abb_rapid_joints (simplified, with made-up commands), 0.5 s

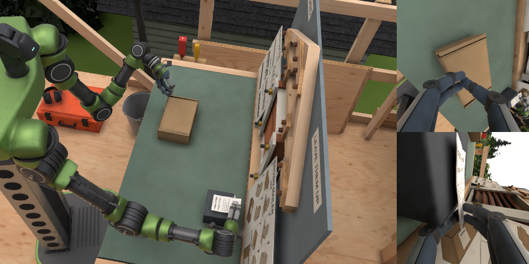R joints 25 42 61 36 -93 -89, 747 -306 107, 43 87 -24, -6 29 96, 0, tips 0 -6 145, 12 7 146, -12 7 146. L joints 29 15 125 63 -97 141, 536 293 163, 34 -32 -88, 64 -61 47, 0, tips 0 4 145, 12 -4 146, -12 -6 146. Torso joints 562. Base. Camera 415 -909 1472, 14 58 -80, 99 -14 6
T_ROB_R: MoveAbsJ [24.7,41.6,61.4,36.3,-92.7,-88.8], v10, fine, tool0;
T_ROB_R: g_MoveTo 0.0;
T_ROB_R: Set_thumb [0.0,-6.2,144.7];
T_ROB_R: Set_index [11.5,6.9,146.1];
T_ROB_R: Set_middle [-11.5,6.8,146.3];
T_ROB_L: MoveAbsJ [29.5,14.8,125.1,63.4,-96.7,141.3], v10, fine, tool0;
T_ROB_L: g_MoveTo 0.0;
T_ROB_L: Set_thumb [0.0,4.0,144.6];
T_ROB_L: Set_index [11.5,-4.0,146.5];
T_ROB_L: Set_middle [-11.5,-6.1,145.8];
Set_torso [562.1];
Set_base [0.0,0.0,0.0];

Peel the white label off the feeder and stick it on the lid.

T_ROB_R: MoveAbsJ [25.4,33.6,79.3,38.8,-86.0,-93.9], v150, fine, tool0;
T_ROB_R: Set_thumb [0.0,0.5,141.7];
T_ROB_R: Set_index [11.5,0.4,143.6];
T_ROB_R: Set_middle [-11.5,1.5,144.0];
T_ROB_L: MoveAbsJ [29.4,14.8,125.0,63.4,-96.6,141.3], v10, fine, tool0;
T_ROB_L: g_MoveTo 0.2;
T_ROB_L: Set_thumb [0.0,1.5,144.1];
T_ROB_L: Set_index [11.5,-1.6,145.2];
T_ROB_L: Set_middle [-11.5,-5.9,145.3];
Set_base [0.0,0.2,0.0];
